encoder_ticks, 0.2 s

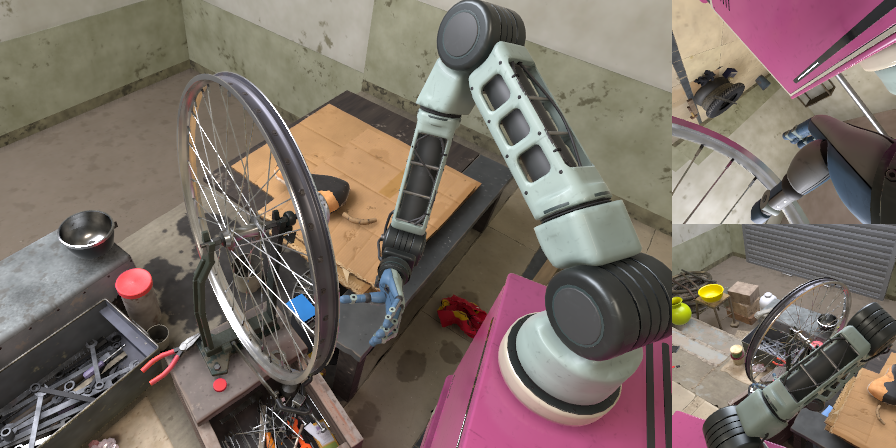R joints 44 61 19 136 -128 -71 -94, 595 -5 619, 52 85 8, -85 52 -1, 81, tips 13 -11 103, 18 85 105, 3 90 105, -11 90 102, -23 85 87. Camera 494 465 1340, 24 -66 -71, -90 -43 9
2546,2741,2264,3592,597,1242,973,81,13,-11,103,18,85,105,3,90,105,-11,90,102,-23,85,87

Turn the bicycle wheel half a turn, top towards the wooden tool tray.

2556,2729,2256,3586,580,1224,985,81,13,-11,103,18,88,105,3,90,105,-11,89,102,-23,88,86
